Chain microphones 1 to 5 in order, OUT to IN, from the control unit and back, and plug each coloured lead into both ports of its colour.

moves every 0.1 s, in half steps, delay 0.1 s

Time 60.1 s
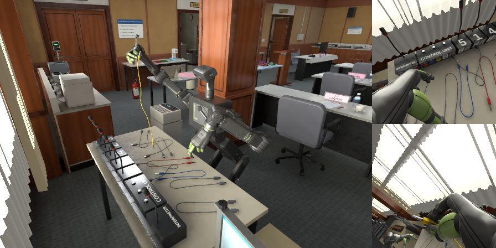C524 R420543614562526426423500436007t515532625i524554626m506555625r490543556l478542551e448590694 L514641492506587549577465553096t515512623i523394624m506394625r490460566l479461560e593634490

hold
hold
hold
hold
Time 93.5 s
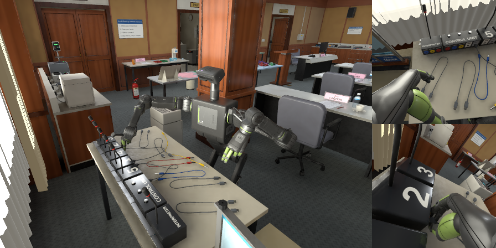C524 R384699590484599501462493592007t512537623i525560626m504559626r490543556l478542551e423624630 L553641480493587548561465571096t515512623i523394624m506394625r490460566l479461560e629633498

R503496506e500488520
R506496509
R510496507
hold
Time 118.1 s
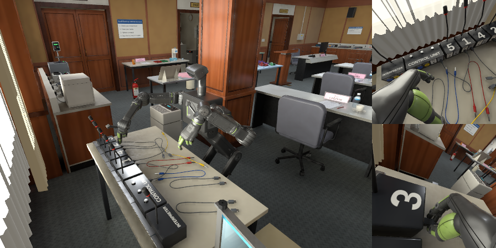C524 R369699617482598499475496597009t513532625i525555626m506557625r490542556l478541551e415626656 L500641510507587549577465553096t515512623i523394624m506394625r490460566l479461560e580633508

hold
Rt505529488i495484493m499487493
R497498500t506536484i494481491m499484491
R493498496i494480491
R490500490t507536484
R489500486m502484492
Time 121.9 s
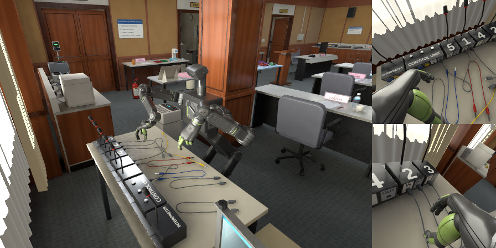C524 R418686600490598485412498548044t515517624i524576625m506576625r490540566l479539560e417610658 L500641510507587549577465553096t515512623i523394624m506394625r490460566l479461560e579633508

R604502457500446497500
R602510458500448497500
R598520460497450497500
R581530468497462497500
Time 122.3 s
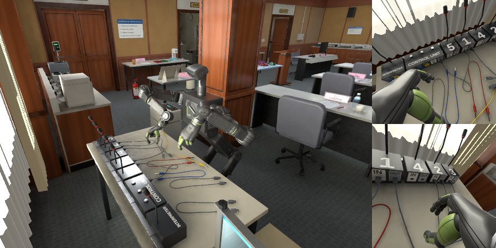C524 R442688590498598483400499509044t515517624i524576625m506576625r490540566l479539560e421610646 L500641510507587549577465553096t515512623i523394624m506394625r490460566l479461560e579633508

R561538476499474499500
R541534485e517520455
R526526492
R511514497500500500500
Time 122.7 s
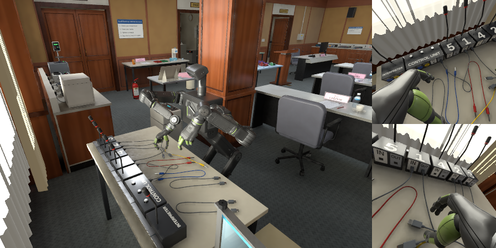C524 R456695584502598482401500488044t515517624i524576625m506576625r490540566l479539560e425615635 L500641510507587549577465553096t515512623i523394624m506394625r490460566l479461560e579633508

hold
R500498503
hold
Rt500505500i500495500m500494500
R500498500t500501500i500499500m500499500
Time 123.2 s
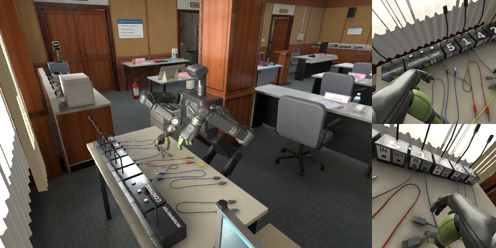C524 R457697584502598482401500488044t515517624i524576625m506576625r490540566l479539560e426616633 L500641510507587549577465553096t515512623i523394624m506394625r490460566l479461560e579633508

R499500496499502499500t500507499i500497500m500497499r500500499l500500499
R497502494499504499500t500504500i500496500m500495500r500501500l501500500
R497504494500506500500m500496500l501500500
R500502494500506500500t500502500i500496500m500496500r500500501
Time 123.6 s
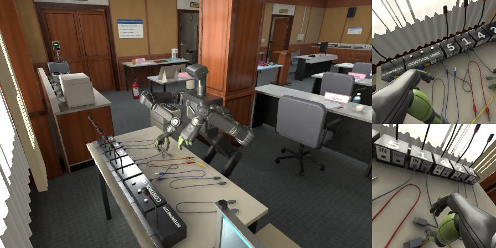C524 R457698582503598482401501490034t515523624i524572625m506572625r490540565l479539559e426617632 L500641510507587549577465553096t515512623i523394624m506394625r490460566l479461560e579633508

R500502494t500503500i500496500m500496500
R499500499500502500500i500496500
R499502499500502500500t500503500
R500512500t500503500m500499500
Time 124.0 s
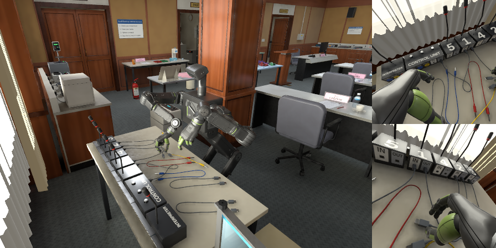C524 R457698581502598482400501493026t516526624i524567625m506566625r490540566l479539560e427618631 L500641510507587549577465553096t515512623i523394624m506394625r490460566l479461560e579633508

R500524503t500509498i499496499m500495499r500500497l500500498
R500528503t500501500i500499500m500499500r500500499l499500500
R501526501t500506498i499496499m500496499r500500499l500500499
R501518501t499496501i500502501m500502501r500500502l500500501
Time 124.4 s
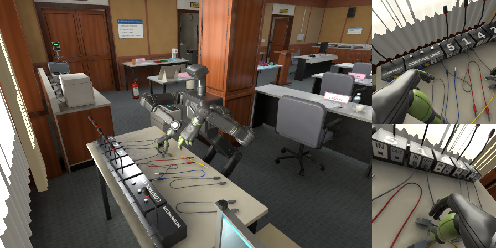C524 R456703581502598482400501493017t516532623i523563625m506563625r490540565l479539558e427621630 L500641510507587549577465553096t515512623i523394624m506394625r490460566l479461560e579633508

R500510503
R501504504m500503501r500500501
hold
hold
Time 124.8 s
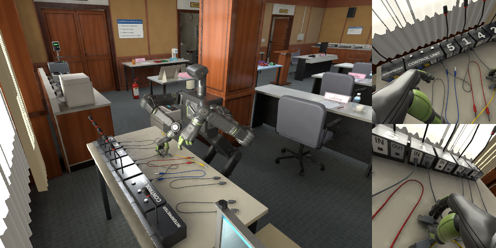C524 R457706581502598482400501493021t515529624i523565626m506565625r490540566l479539559e427623629 L500641510507587549577465553096t515512623i523394624m506394625r490460566l479461560e579633508

hold
Rt500505500i500494500m500495500
hold
Ri500494500m500495500
Rt500504500i500494500m500495500
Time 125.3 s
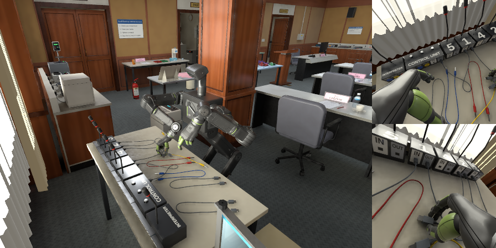C524 R457706581502598482400501493014t515532624i523560626m506561625r490540566l479539559e427623629 L500641510507587549577465553096t515512623i523394624m506394625r490460566l479461560e579633508

Rt500499500i500499500m500495500
Rm500494500
Rt501505499i500495499m500498499
Rt501513497i499492498m499497498r500500498l500500498
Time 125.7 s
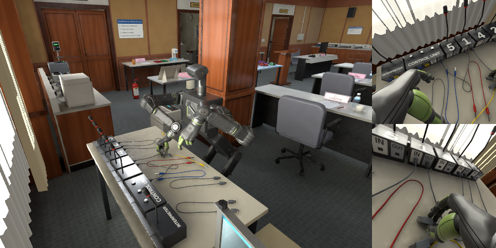C524 R457706581502598482400501493013t515530625i524559626m507556626r490540566l479539559e427623629 L500641510507587549577465553096t515512623i523394624m506394625r490460566l479461560e579633508

Rt502519494i498490496m499495496r500500497l501500497
Rt502519494i498490496m499493496r500500497
Ri498489496m500492496r500500497l501501497
Rr500500497
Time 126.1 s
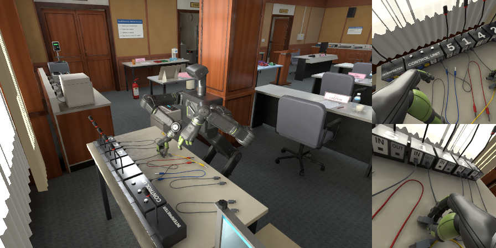C524 R457706581502598482400501493009t514533624i524557626m506557625r490540563l479539557e427623629 L500641510507587549577465553096t515512623i523394624m506394625r490460566l479461560e579633508

Rr500500497l500500498
Rr500500497l500500498
hold
R493486507r500501497l500501498
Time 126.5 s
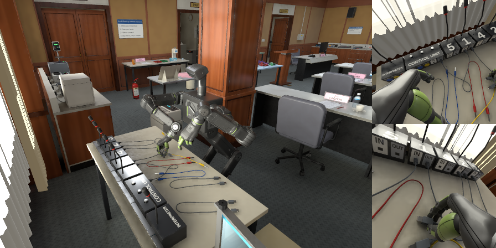C524 R457706581502598482400501493009t514533624i524557626m507556625r491540559l479540554e427623629 L500641510507587549577465553096t515512623i523394624m506394625r490460566l479461560e579633508

R481466518
R462446535500512500500
R439436555500532500500r499501499l500501499
R420444570501548501500
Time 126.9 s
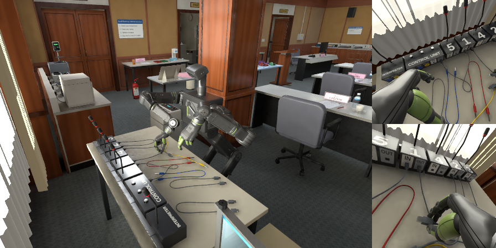C524 R448696587500598482400501504009t514533624i524557626m507556625r490541557l479541552e423615639 L500641510507587549577465553096t515512623i523394624m506394625r490460566l479461560e579633508

R410464580501554501500
R403482584501556501500r500502499
R402494586504556501500
R405500586504556501500
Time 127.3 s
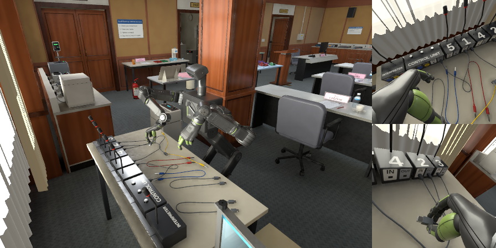C524 R430691603494598484408501539009t514533624i524557626m507556625r490542556l478541551e418613653 L500641510507587549577465553096t515512623i523394624m506394625r490460566l479461560e579633508

R405500586501558501500e491498573
R403498584501558501500e494500574
R402498583503556503500e497506565
R400506581504556501500
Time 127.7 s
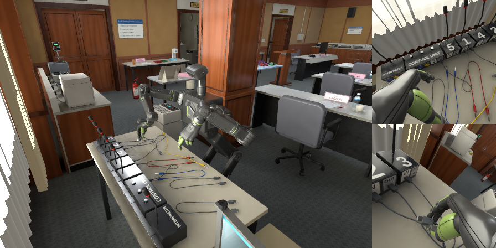C524 R408691621488599489433500574009t515533624i524557626m507556625r490543556l478541551e415613671 L500641510507587549577465553096t515512623i523394624m506394625r490460566l479461560e579633508

R399512574503556500500
R405520560503546500500
R413528543501528501500
R429528528501514501500
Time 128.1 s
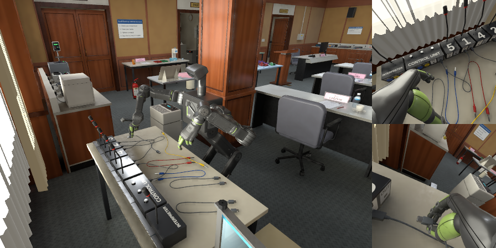C524 R384696636485599497466498594009t515533624i524557626m507556625r490543556l478541551e414618680 L500641510507587549577465553096t515512623i523394624m506394625r490460566l479461560e579633508

R449522514
R472514505
hold
R500500503499500501500
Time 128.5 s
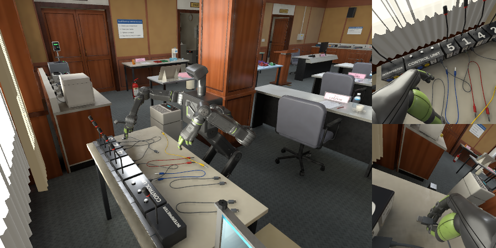C524 R377700638485599498468498595009t515533624i524557626m507556625r490543556l478541551e414621679 L500641510507587549577465553096t515512623i523394624m506394625r490460566l479461560e580633508

R501498501
hold
hold
hold
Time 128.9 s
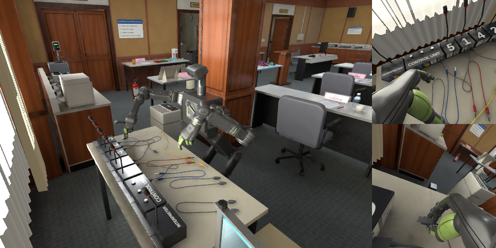C524 R377700638485599497468498595009t515533624i524557626m507556625r490543556l478541551e414621679 L500641510507587549577465553096t515512623i523394624m506394625r490460566l479461560e580633508

hold
R503498500
hold
hold
